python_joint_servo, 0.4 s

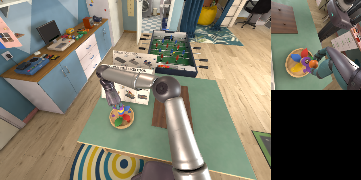R joints -35 62 49 57 -34 97 -158, 371 446 202, 16 21 -97, -59 -76 -26, 27, tips 15 24 124, 24 67 125, 6 66 125, -10 43 56, -22 41 51. Torso joints 683. Base. Camera 5 173 811, 63 24 -74, 36 -93 0
arm.servo_j([-0.607, 1.076, 0.851, 0.998, -0.598, 1.699, -2.750])
arm.gripper.move(0.027)
arm.move_thumb(0.015, 0.024, 0.124)
arm.move_index(0.024, 0.067, 0.125)
arm.move_middle(0.006, 0.066, 0.125)
arm.move_ring(-0.010, 0.043, 0.056)
arm.move_little(-0.022, 0.041, 0.051)
torso.move(0.683)
base.move(0.000, 0.000, 0.000)

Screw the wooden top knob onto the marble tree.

arm.servo_j([-0.591, 1.074, 0.849, 1.002, -0.603, 1.698, -2.768])
arm.gripper.move(0.012)
arm.move_thumb(0.017, 0.042, 0.119)
arm.move_index(0.023, 0.058, 0.123)
arm.move_middle(0.005, 0.057, 0.122)
arm.move_ring(-0.010, 0.044, 0.055)
arm.move_little(-0.021, 0.041, 0.051)
